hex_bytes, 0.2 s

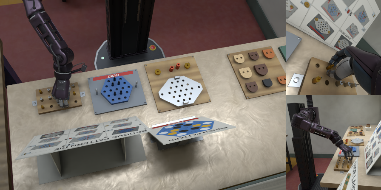R -223 1072 456, -1 100 -9, -12 -9 -99, 18, tips 13 24 104, 20 54 105, 5 55 105, -9 34 55, -18 33 50. Base. Camera 1908, 8 90 42, 100 -9 0

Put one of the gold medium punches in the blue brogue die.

800800800800800800E107FF8368008007CC8008007C8801800800800800800800800800800
